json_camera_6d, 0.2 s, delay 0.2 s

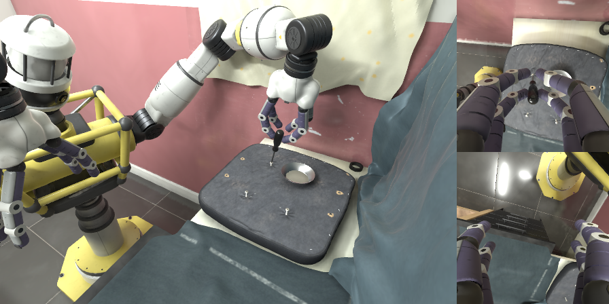R -444 115 627, 0 82 58, 24 -56 79, 202, tips 29 -117 235, 29 116 235, -29 116 235, -29 -116 235. L 188 -78 876, -3 63 78, 90 36 -26, 11, tips 29 19 235, 29 -18 235, -29 -22 235, -29 24 235. Camera 672, 0 -82 -58
{"right": {"position": [-0.444, 0.115, 0.627], "rotation": [-0.970, -0.138, 0.199, 0.242, -0.563, 0.791], "gripper": 0.202, "thumb": [0.029, -0.117, 0.235], "index": [0.029, 0.116, 0.235], "middle": [-0.029, 0.116, 0.235], "ring": [-0.029, -0.116, 0.235]}, "left": {"position": [0.188, -0.078, 0.876], "rotation": [0.442, -0.689, 0.575, 0.897, 0.358, -0.260], "gripper": 0.011, "thumb": [0.029, 0.019, 0.235], "index": [0.029, -0.018, 0.235], "middle": [-0.029, -0.022, 0.235], "ring": [-0.029, 0.024, 0.235]}}

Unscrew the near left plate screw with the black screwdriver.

{"right": {"position": [-0.444, 0.115, 0.627], "rotation": [-0.970, -0.138, 0.199, 0.242, -0.562, 0.791], "gripper": 0.202, "thumb": [0.029, -0.117, 0.235], "index": [0.029, 0.116, 0.235], "middle": [-0.029, 0.116, 0.235], "ring": [-0.029, -0.116, 0.235]}, "left": {"position": [0.169, -0.077, 0.879], "rotation": [-0.285, -0.759, 0.585, 0.957, -0.193, 0.216], "gripper": 0.012, "thumb": [0.029, 0.019, 0.234], "index": [0.029, -0.018, 0.235], "middle": [-0.029, 0.026, 0.209], "ring": [-0.029, -0.026, 0.209]}}
